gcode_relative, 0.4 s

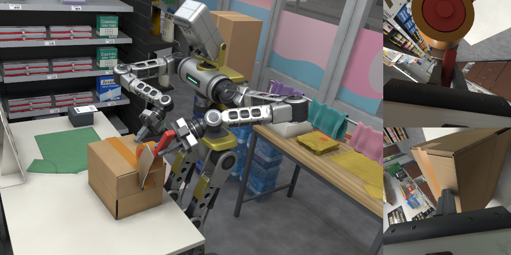R 404 81 217, 77 32 -56, -57 -7 -82, 0. L 451 360 341, 87 -15 -47, -10 88 -46, 22. Base. Camera 942 1235 956, -51 -73 -46, -85 52 12

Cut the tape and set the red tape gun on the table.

T2 G91 G1 X-0.1 Y4.9 Z-15.1 A-2.0 B-0.5 C0.3 S0.0
